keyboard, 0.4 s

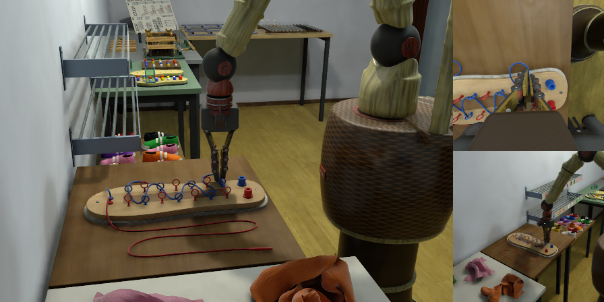R -13 505 1130, 1 100 0, 100 -1 8, 3. Camera 556, 0 37 93, 100 -1 0

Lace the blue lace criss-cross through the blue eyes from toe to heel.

> d1 s4 x3
